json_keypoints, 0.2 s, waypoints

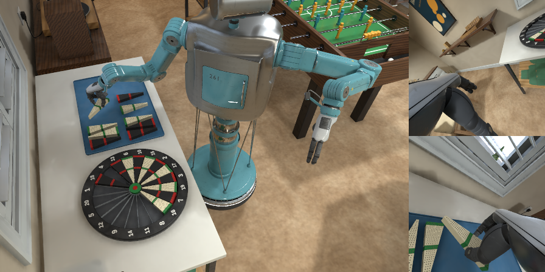R 275 -568 113, -1 -1 -100, 1 -100 1, 17, tips 16 24 124, 15 68 126, 7 44 63. L 353 399 271, 0 0 -100, -100 0 0, 96, tips 15 12 123, 21 -106 124, 4 -106 125. Base. Camera 1184 243 1149, -64 -20 -74, -32 95 3
{"right": {"points": [275.6, -567.6, 232.8, 274.5, -549.8, 112.7, 275.0, -586.7, 112.9], "thumb": [15.5, 24.2, 124.4], "index": [15.4, 67.6, 125.8], "middle": [6.7, 44.4, 63.2]}, "left": {"points": [352.9, 399.0, 391.2, 294.8, 399.1, 271.2, 410.8, 399.1, 271.2], "thumb": [15.1, 12.0, 123.1], "index": [21.2, -105.7, 124.2], "middle": [4.1, -106.2, 125.3]}, "base": [0.0, 0.0, 0.000]}

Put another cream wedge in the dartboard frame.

{"right": {"points": [329.0, -524.3, 233.8, 326.1, -513.8, 113.9, 331.6, -534.7, 113.8], "thumb": [16.3, 34.2, 122.5], "index": [16.6, 57.6, 123.6], "middle": [6.7, 44.5, 63.2]}, "left": {"points": [352.9, 399.2, 391.1, 294.8, 399.3, 271.1, 410.8, 399.2, 271.1]}}
